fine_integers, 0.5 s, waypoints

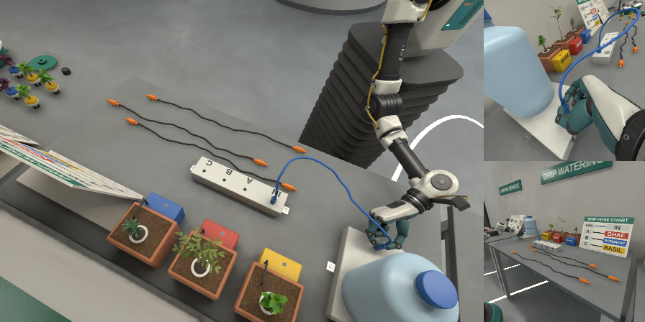R 566 -393 66, 69 -38 -62, -46 -89 2, 3, tips 21 32 108, 19 57 107, 6 44 65, -9 41 57, -21 41 52. Base. Camera 597 -841 681, -51 22 -83, 27 96 9
56635,-39319,6604,25667,-6134,12357,343,2058,3194,10826,1888,5699,10718,621,4374,6461,-946,4079,5729,-2126,4061,5244,0,0,0

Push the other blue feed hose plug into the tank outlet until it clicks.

56481,-39277,5066,25713,-6068,12123,0,2162,5708,8906,2388,3399,9117,621,4474,6261,-1007,4346,5553,-2126,4161,5144,10,9,3
